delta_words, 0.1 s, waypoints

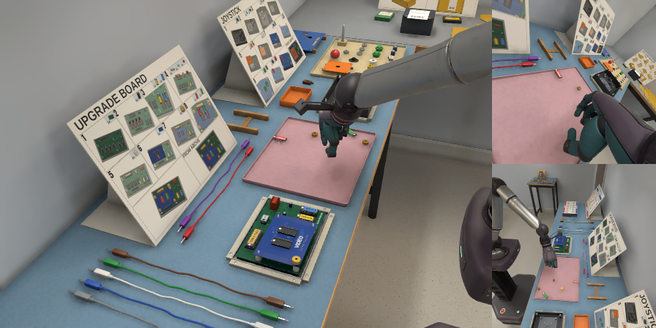R 179 632 955, 0 100 -1, -8 1 100, 13, tips 17 27 106, 17 67 108, 6 44 74, -10 40 66, -21 39 60. Base. Camera 693, -2 57 82, 100 3 0

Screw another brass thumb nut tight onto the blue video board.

R right 25 down 30 away 80 tipaway 1 ccw 2 close 1t500501500i500499500m500500499r500501499l500500500 B500500500
